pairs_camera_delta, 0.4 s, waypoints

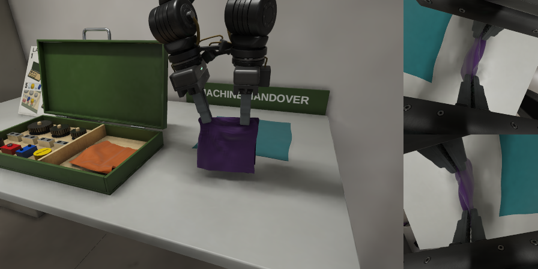R 96 -37 562, 4 87 48, 20 -48 85, 5. L 10 -42 579, 31 86 41, -20 48 -86, 3. Base. Camera 367, -2 -91 -42

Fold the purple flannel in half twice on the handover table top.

R: position x=-3 y=-4 z=+8 rotation rx=+1.8 ry=+12.2 rz=+5.4 grip=+2 | L: position x=+3 y=-11 z=+27 rotation rx=+1.9 ry=+12.4 rz=+5.4 grip=-3 | base forward=+0 left=+0 turn_left=+0.0
